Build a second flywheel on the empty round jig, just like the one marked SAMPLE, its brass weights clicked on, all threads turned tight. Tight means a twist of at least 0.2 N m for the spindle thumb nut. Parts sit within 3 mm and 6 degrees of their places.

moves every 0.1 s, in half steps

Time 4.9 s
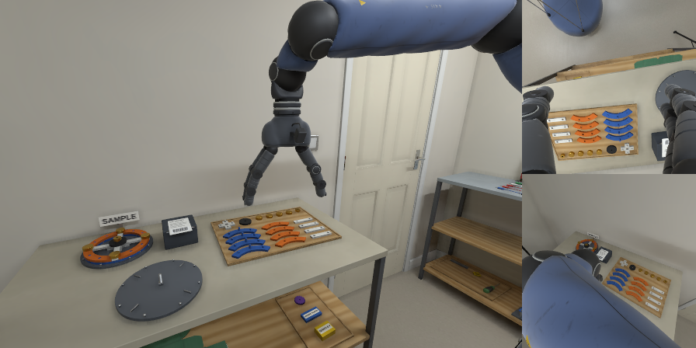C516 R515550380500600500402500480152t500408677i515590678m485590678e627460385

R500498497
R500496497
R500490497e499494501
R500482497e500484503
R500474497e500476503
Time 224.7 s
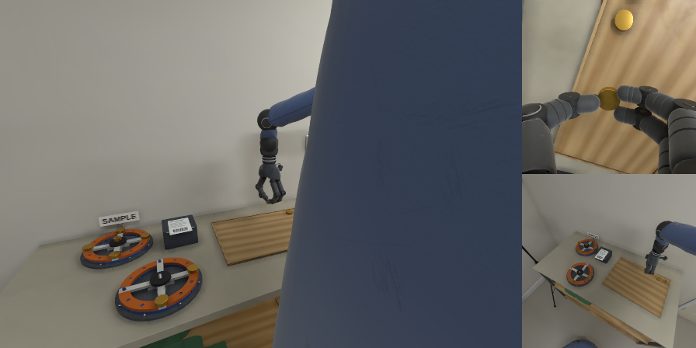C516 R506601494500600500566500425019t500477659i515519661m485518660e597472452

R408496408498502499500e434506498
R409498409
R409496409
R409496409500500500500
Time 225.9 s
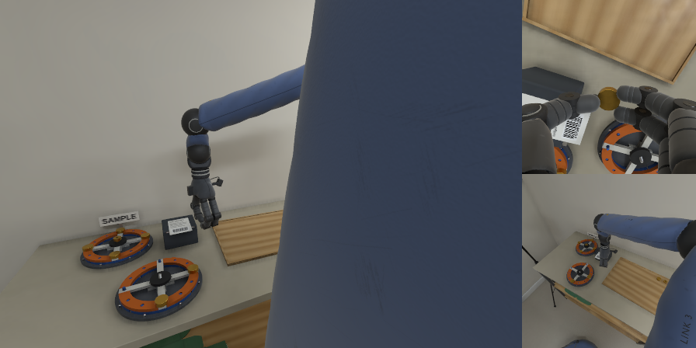C516 R446601438500600500565500424019t500477659i515519661m485518660e547476443

R408498408
R410500412502500501500
R416506414e410516452
R426520424e420522455
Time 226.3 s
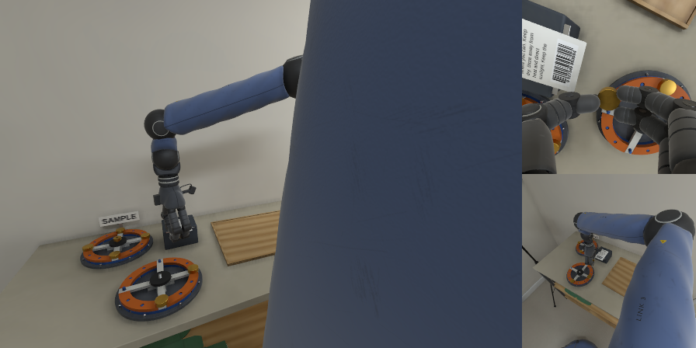C516 R427602420500600500565500424019t500477659i515519661m485518660e527479433

R441532439e433532459
R464542464
R485546486
R497534496
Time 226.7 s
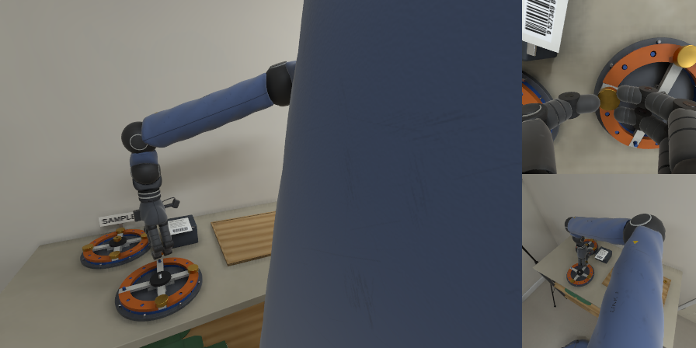C516 R418609411501600500565500424019t500477659i515519661m485518660e517485428

R504522497
R504508497
hold
hold
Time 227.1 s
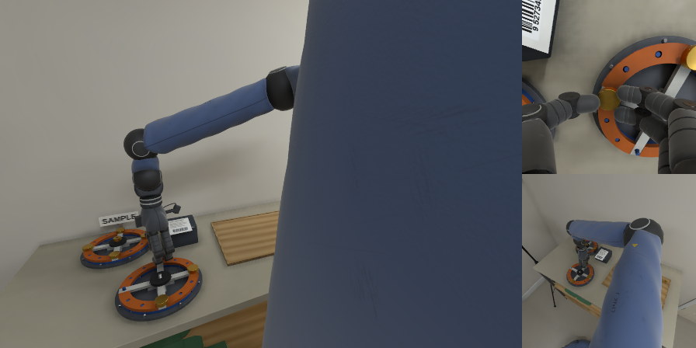C516 R418614411500600500565500424019t500477659i515519661m485518660e517488428

hold
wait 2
R500498500
hold
hold
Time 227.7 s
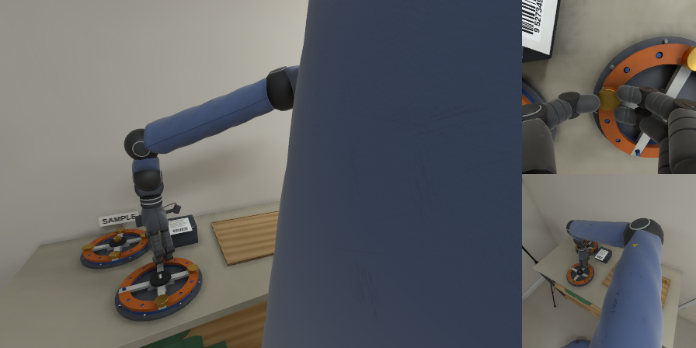C516 R418614412500600500565500424019t500477659i515519661m485518660e517488428

R500498496
hold
hold
R497496496
R497498496
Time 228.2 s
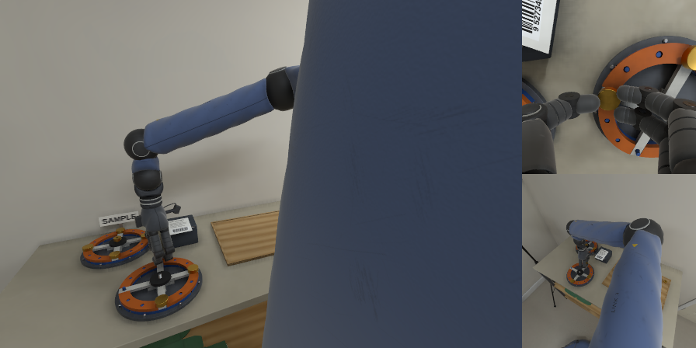C516 R418614411500600500565500424019t500477659i515519661m485518660e517488428

R499504497
R500508496
R500508496
R499506497
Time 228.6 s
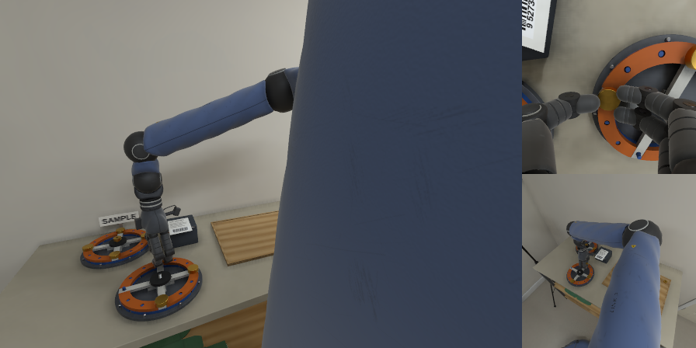C516 R418616411500600500565500424019t500477659i515519661m485518660e517489427

hold
hold
R501504498
R501508498
R501512498
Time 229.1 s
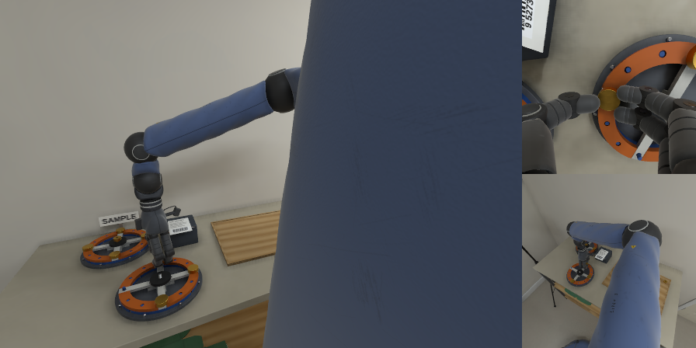C516 R418616411500600500565500424019t500477658i515519661m485518660e517489427

R501516498
R501518498
R501518498
hold
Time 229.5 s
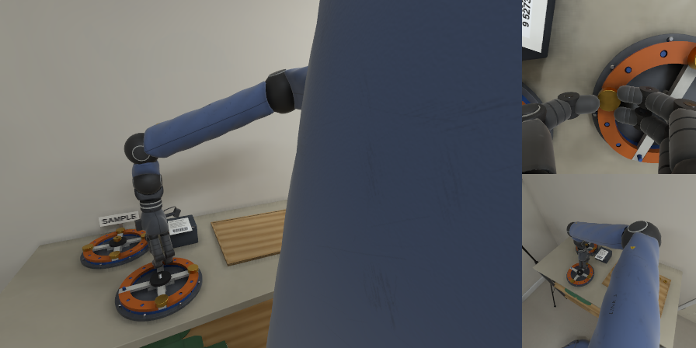C516 R418617411500600500565500424019t500477657i515519660m485518659e516490427

R501516498
R501508498
R501500498
R501500498
R502500496
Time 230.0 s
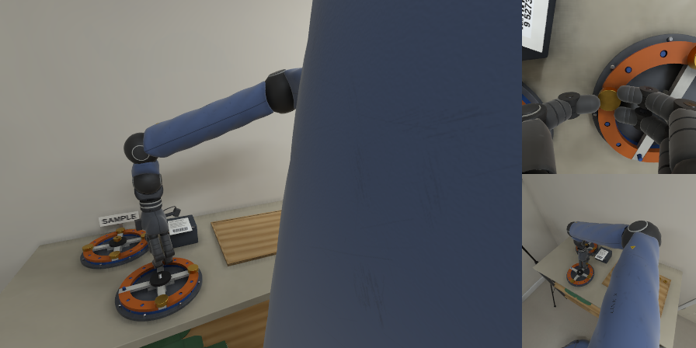C516 R418617411500600500565500424019t500477657i515519661m485518660e517490427

hold
hold
R499496497
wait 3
R502498496t500504498i500495498m500497498
Rt500501500i500499500m500499500
Rt500499500i500501500m500501500
Rt500497500i500503500m500503500
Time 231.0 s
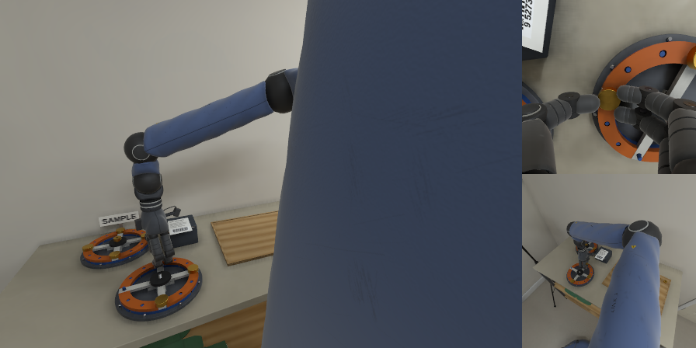C516 R418617411500600500565500424019t500477658i515519661m485518660e517490427

Rt500496500i500505500m500505500
R499498497t500494500i500508500m500508500
Rt500495500i500508499m500509500
Ri500505499m500506500
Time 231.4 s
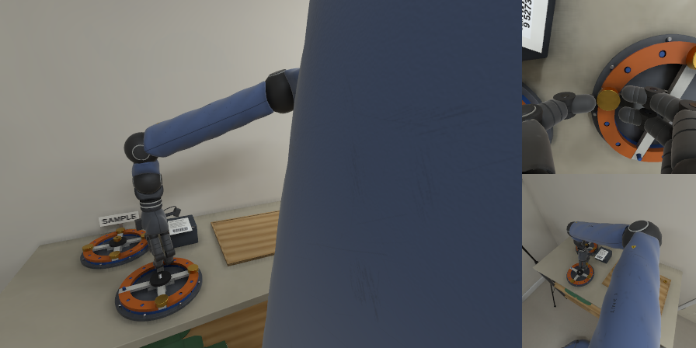C516 R418617411500600500565500424033t500471658i515527661m485526660e517490427

hold
hold
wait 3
R499496497
R501490498
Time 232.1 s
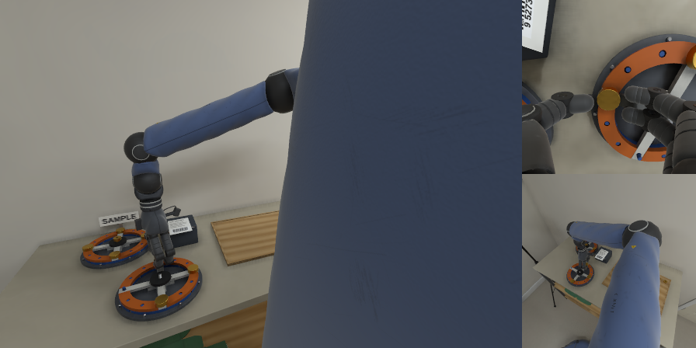C516 R418616411500600500565500424037t500469658i515529660m485529660e517490427

R501480498
R502464501
R510444507
R528434523
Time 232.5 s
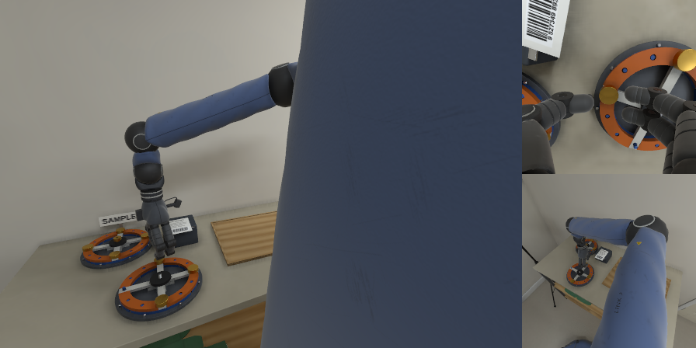C516 R420607413500600500565501424037t500469658i515529660m485529660e519485429

R558442550
R584464572
R596482585e592484549
R598494586e588488543
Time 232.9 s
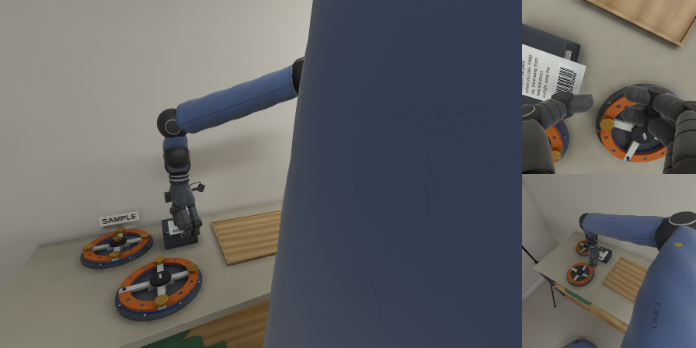C516 R438601429499600500565501424037t500469658i515529660m485529660e536478438

R596496585e588492538
R596496585e592494536
R599498584e594494532
R598498586
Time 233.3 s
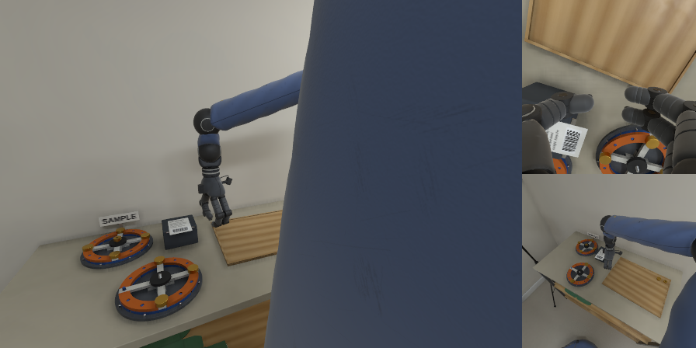C516 R456601445499600500565501424037t500469658i515529660m485529660e557476446

R598498586
R598498586
R598496586501498498500e582494515
R596496585e580494511
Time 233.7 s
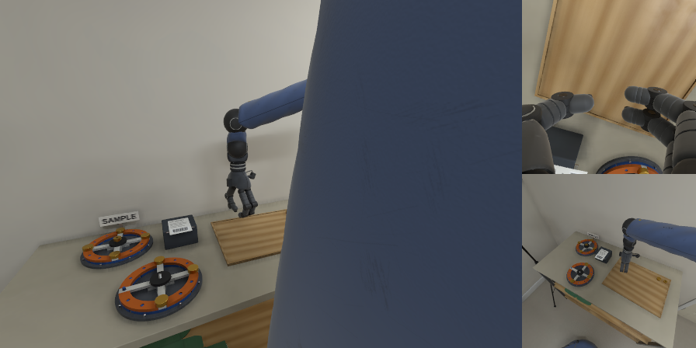C516 R480601466500600500566500425037t500469658i515529660m485529660e578474450

R596496585e574498509
R597498583e573498506
R597496583
R598496586
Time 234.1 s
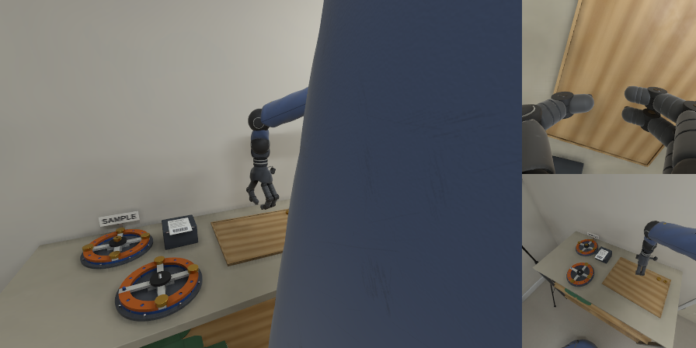C516 R502601485500600500566500425037t500469658i515529660m485529660e595473452

R596496585
R596500585e552504499
R595504582e546504499
R591512578
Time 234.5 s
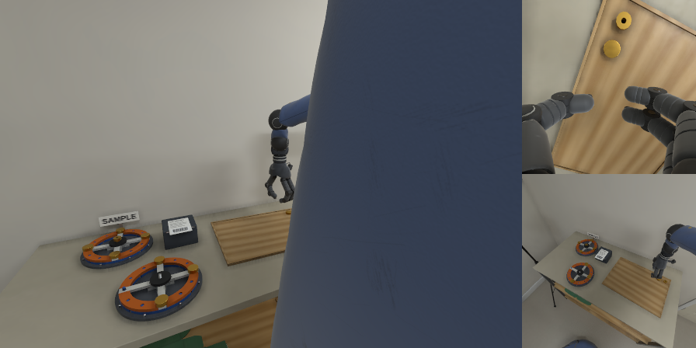C516 R523602503500600500566500424037t500469658i515529660m485529660e608473451

R576532566501498498500
R553548545
R527554523
R507548504
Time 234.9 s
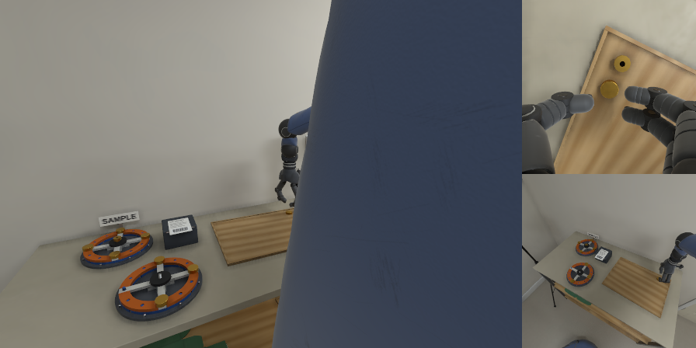C516 R533613512500600499566499425037t500469658i515529660m485529660e611479452

R498534495
R498516495
R500504496
R501498498
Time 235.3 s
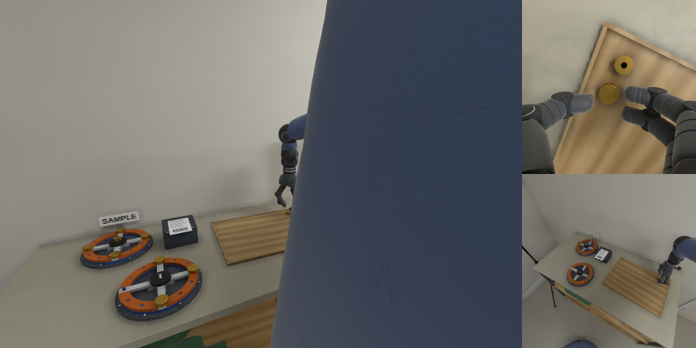C516 R533617512501600500566500425037t500469658i515529660m485529660e610482452

hold
hold
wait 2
R497494496
hold
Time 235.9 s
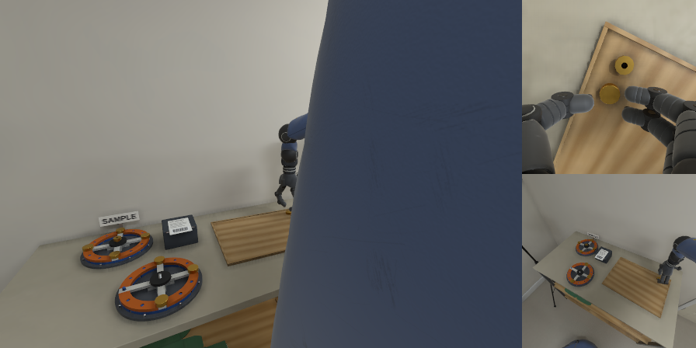C516 R532617512500600500566500425037t500469658i515529660m485529660e610482452

hold
hold
R500506496
R500516496
R499520497
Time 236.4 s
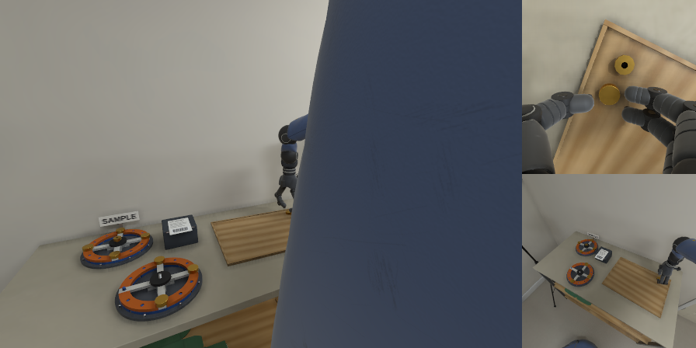C516 R533619512501600500566500425037t500469658i515529660m485529660e610483452

R499520497
R499516497
R500508496
hold
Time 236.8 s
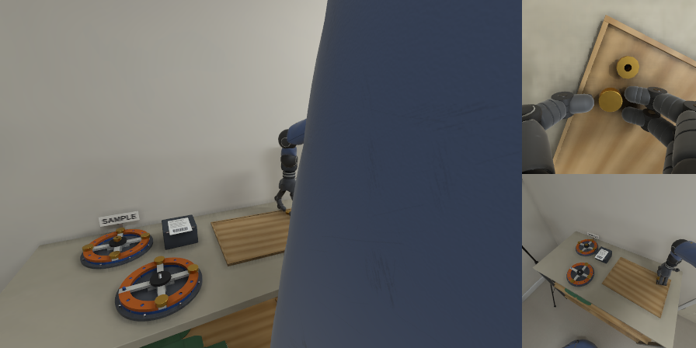C516 R532623512501600500566500425037t500469658i515529660m485529660e609485452

hold
R499496497
hold
Rt500506501i500496500m500495500
Ri500495500
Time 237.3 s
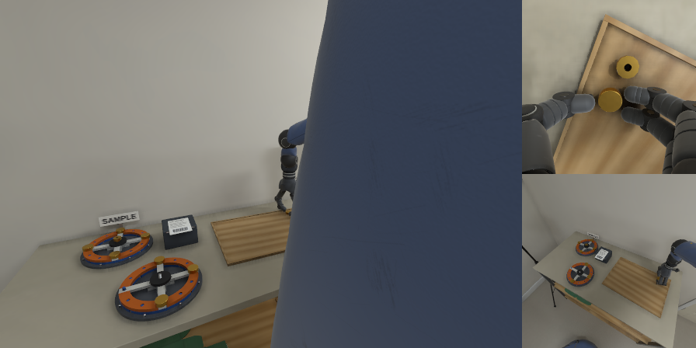C516 R532623512500600500566500425035t500470658i515528660m485528660e609485452

Rt500506500i500495500m500495500
Ri500495500m500494500
Ri500495500m500495500
Rt500497500i500498500m500494500
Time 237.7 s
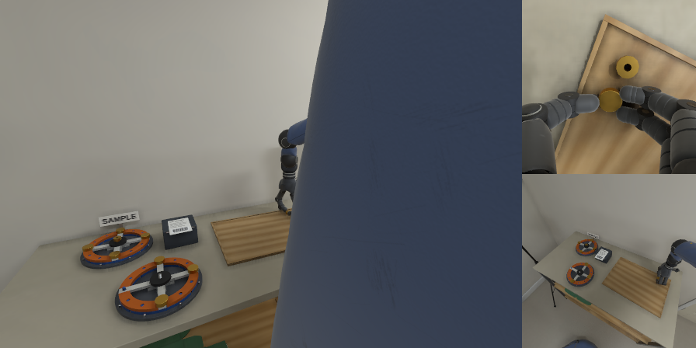C516 R532623512500600500566500425023t500476659i515522661m485520661e609485452

Rt500499499i500499499m500499499
Rt500503498i500497498m500498498
Rt500506497i500496498m500498498
Rt500504498i500497499m500499499
Rt500504499m500498500
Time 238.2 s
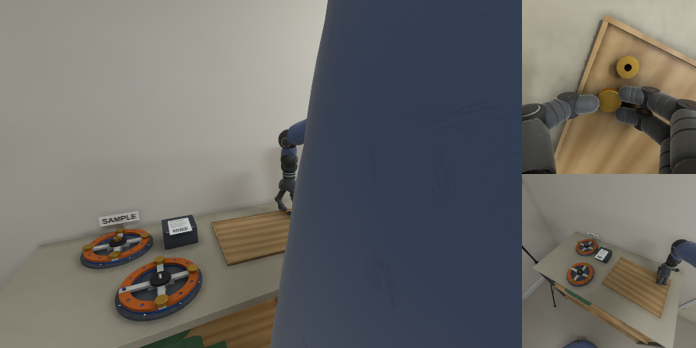C516 R532623512500600500566500425021t500476658i515521660m485519659e609485452

Rm500498499
Rt500505499i500495498m500497499
Ri500494498m500496499
hold
Rt500505498
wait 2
Rt500506498
R499492497i500493497e495500502
R499480497m500496498e497494501
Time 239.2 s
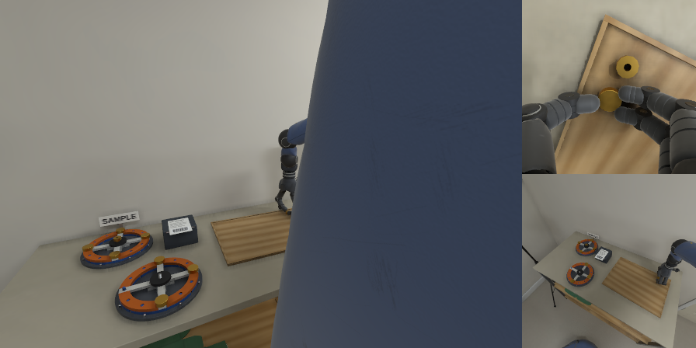C516 R532622512500600500566500425020t500477658i515521660m485518660e609485452

R496458494e498482499
R494436490t500506497i500492497m500495498e501468498
R474426471t500507497
R445438441
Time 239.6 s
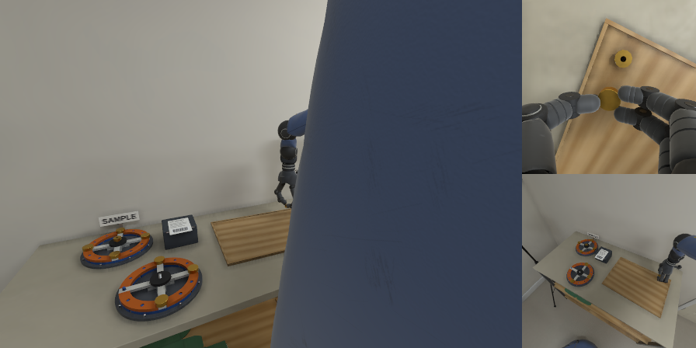C516 R530611509500600500566500425019t500477659i515520660m485518660e611478452

R422460415i500492496m500495498
R411478405498502499500
R410490404e447502502
R410496404e441500501
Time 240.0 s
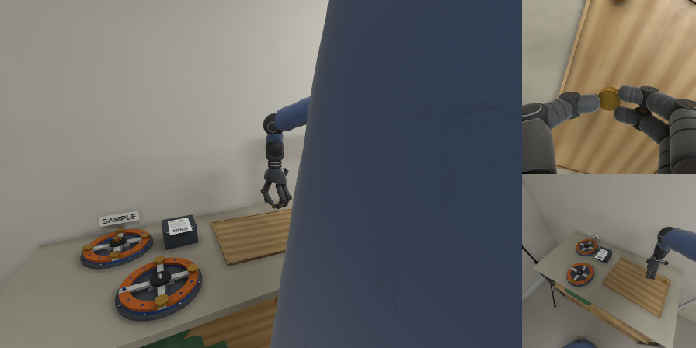C516 R512606491500600500565500424019t500477659i515520660m485518660e603475452

R410496403
R410496400
R409496402499500502500
R412496404e430508496
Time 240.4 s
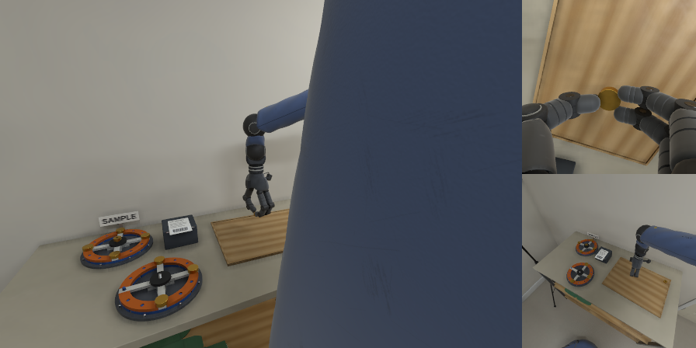C516 R493606471500600500565500424019t500477659i515520660m485518660e590476452

R412496404e419506492
R409496405
R410496403
R412496404
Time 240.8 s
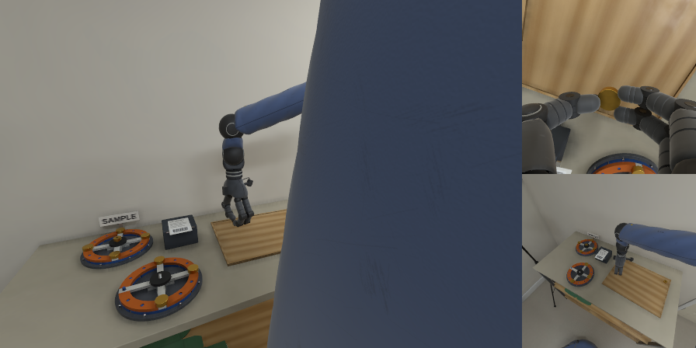C516 R473605451500600500565500424019t500477659i515520660m485518660e572477450

R412498404e412510480
R412496404500502500500
R410496403
R410496403
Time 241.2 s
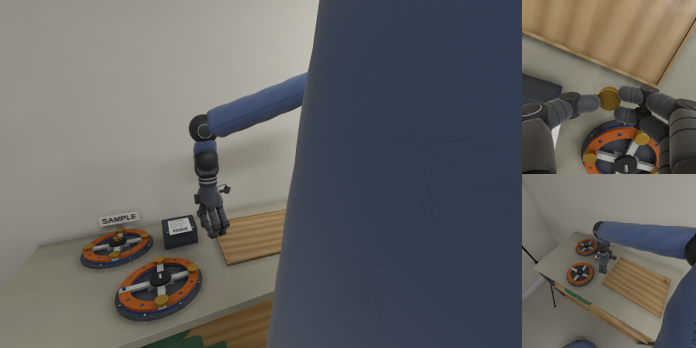C516 R454605431500600500565500424019t500477659i515520660m485518660e552479445

R410496403
R412498404e403512457
R412498404e406508455
R409496405e402496446
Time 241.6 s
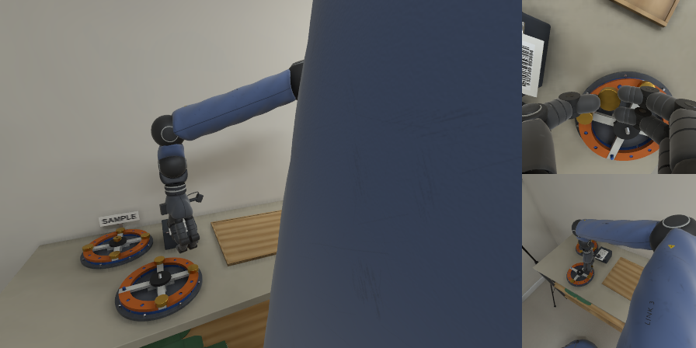C516 R437605413501600500565499424019t500477659i515520660m485518660e531481436

R410498403e395480433
R411496405501502503500e402490432
R420500410e414510436
R428506421
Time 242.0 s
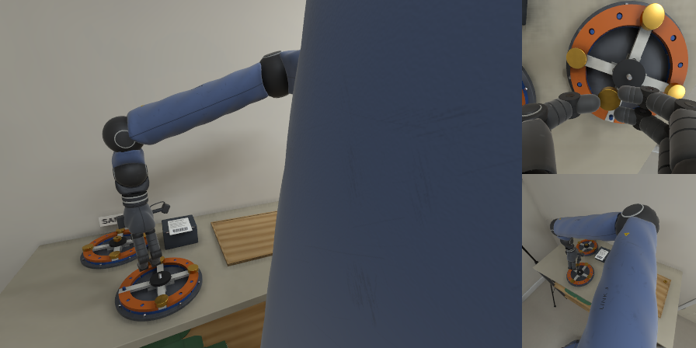C516 R415606391500600500564500423019t500477659i515520660m485518660e511479422

R444518438
R463530459
R480532477
R494524490
